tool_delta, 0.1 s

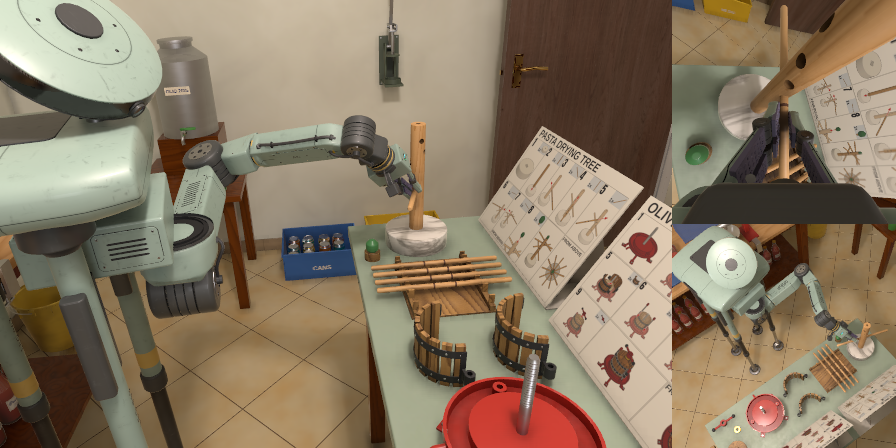R 160 472 1108, 53 69 49, 84 -50 -20, 11. Base. Camera 648, -2 45 89, 100 5 0

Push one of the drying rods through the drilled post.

R504500503500500500490 B500500500
